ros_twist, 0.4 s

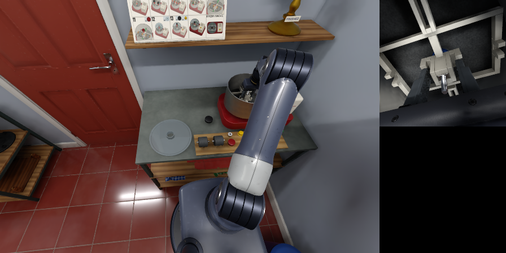R 618 -261 171, 19 0 -98, 2 100 0, 42. Base. Camera 13 145 773, 57 -6 -82, -11 -99 0

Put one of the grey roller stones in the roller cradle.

twist: {linear: {x: -0.004, y: 0.004, z: 0.087}, angular: {x: 0.00, y: 0.02, z: -0.02}}
gripper: {position: 0.076}
cmd_vel: {linear: {x: 0.000, y: 0.000}, angular: {z: 0.000}}
